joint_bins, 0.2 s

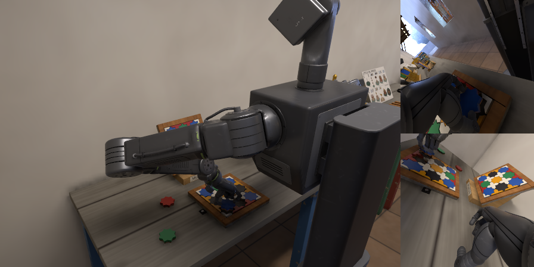R joints 65 74 -99 107 99 -30 -41, 424 -274 68, -1 0 -100, 51 86 0, 31, tips 13 9 92, 13 70 92, 6 36 62, -8 34 56, -18 33 50. L joints 70 45 -116 125 75 -35 -36, 262 61 46, 1 1 -100, 38 93 1, 27, tips 12 -13 91, 13 -67 92, 6 -37 53, -8 -36 47, -18 -35 43. Torso joints 801. Base. Camera -315 619 695, 73 -55 -41, -60 -80 0

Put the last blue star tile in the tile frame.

128 128 128 128 128 128 128 99 128 128 128 128 128 128 128 128 128 128 128 128 128 128 128 127 126 126 120 145 132 108 37 128 128 128 128 128 128 128 128 128 128 128 128 128 128 128 128 128 128 128
